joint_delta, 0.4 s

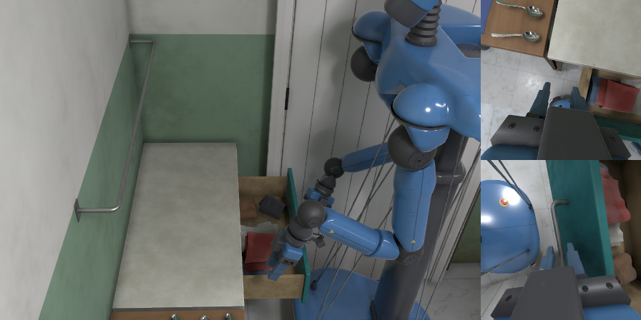R joints -3 -46 118 27 -49 -105, 222 -132 690, 40 36 -84, 90 -1 43, 25. L joints 1 -16 139 -3 -99 -2, 393 235 870, 41 7 -91, 3 -100 -6, 41. Torso joints 626. Base. Camera 543 1187 2014, -4 -79 -62, -100 4 2

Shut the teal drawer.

R487500496498513509491 L500500500500500500500 B500500500
